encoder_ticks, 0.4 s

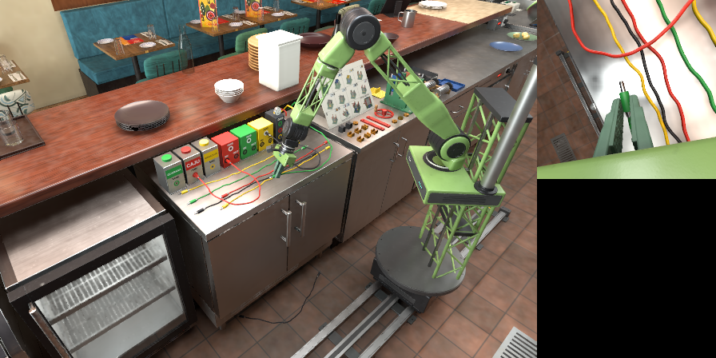R joints -7 40 118 83 9 -105, 832 139 905, 34 20 -92, 52 -85 0, 12. Torso joints 656. Base. Camera 756 1445 1913, 6 -79 -61, -100 -7 -1
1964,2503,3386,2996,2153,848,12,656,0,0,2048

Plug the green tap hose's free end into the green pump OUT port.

1960,2465,3375,2643,2134,1266,0,656,0,0,2048
